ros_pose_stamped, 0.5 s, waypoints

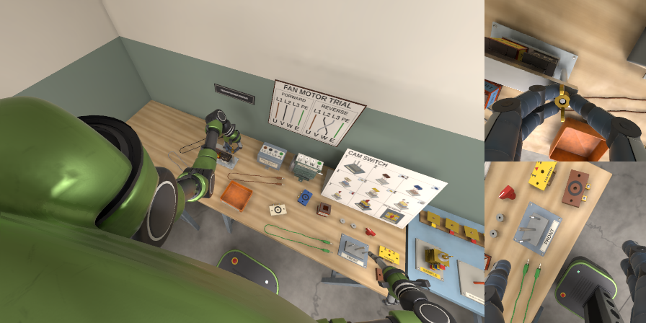R 339 -401 196, 22 -14 -97, -80 -59 -10, 126, tips 0 -75 146, 12 74 147, -12 74 147. L 591 379 147, 0 0 -100, 33 -94 0, 9, tips 0 13 145, 12 -13 147, -12 -13 146. Camera 93 35 983, 46 26 -85, 50 -87 0
right_pose: {position: {x: 0.3388, y: -0.4009, z: 0.1965}, orientation: {x: 0.882, y: -0.453, z: 0.131, w: 0.011}}
right_gripper: {position: 0.1261}
right_thumb: {thumb_x: 0.0000, thumb_y: -0.0749, thumb_z: 0.1456}
right_index: {index_x: 0.0115, index_y: 0.0737, index_z: 0.1467}
right_middle: {middle_x: -0.0115, middle_y: 0.0737, middle_z: 0.1467}
left_pose: {position: {x: 0.5907, y: 0.3790, z: 0.1471}, orientation: {x: -0.986, y: -0.168, z: 0.001, w: 0.001}}
left_gripper: {position: 0.0086}
left_thumb: {thumb_x: 0.0000, thumb_y: 0.0127, thumb_z: 0.1452}
left_index: {index_x: 0.0115, index_y: -0.0128, index_z: 0.1469}
left_middle: {middle_x: -0.0115, middle_y: -0.0131, middle_z: 0.1465}

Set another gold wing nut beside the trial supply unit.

right_pose: {position: {x: 0.3390, y: -0.4007, z: 0.1965}, orientation: {x: 0.882, y: -0.452, z: 0.131, w: 0.012}}
right_index: {index_x: 0.0115, index_y: 0.0736, index_z: 0.1468}
right_middle: {middle_x: -0.0115, middle_y: 0.0736, middle_z: 0.1468}
left_pose: {position: {x: 0.5936, y: 0.3558, z: 0.1737}, orientation: {x: -0.980, y: -0.198, z: 0.001, w: 0.000}}
left_gripper: {position: 0.0000}
left_thumb: {thumb_x: 0.0000, thumb_y: 0.0066, thumb_z: 0.1431}
left_index: {index_x: 0.0115, index_y: -0.0063, index_z: 0.1444}
left_middle: {middle_x: -0.0115, middle_y: -0.0087, middle_z: 0.1452}
